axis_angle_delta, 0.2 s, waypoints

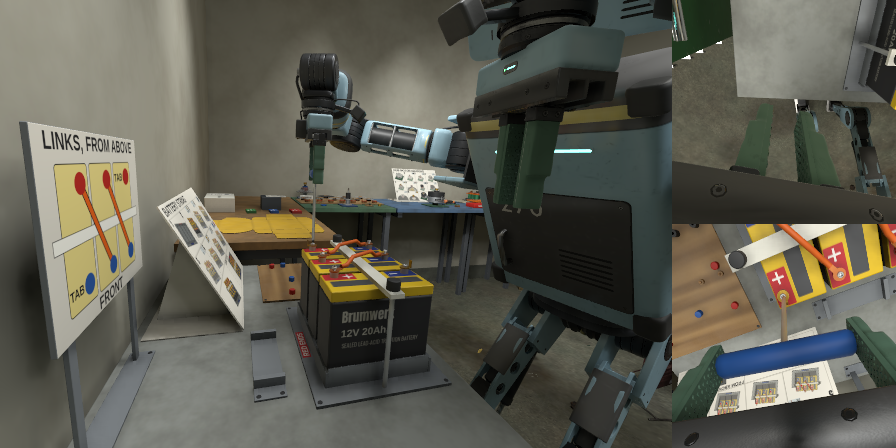R 489 -265 323, 0 0 -100, 30 95 0, 99. L 470 176 334, -1 0 -100, -34 -94 1, 20. Base. Camera 751 364 352, -44 -88 -19, -90 44 5

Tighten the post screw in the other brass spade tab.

right rotation: 0.00 0.00 1.00 23.0; gripper: 8.9
left position: 0.0 0.0 0.0
base: 0.0 0.0 0.0
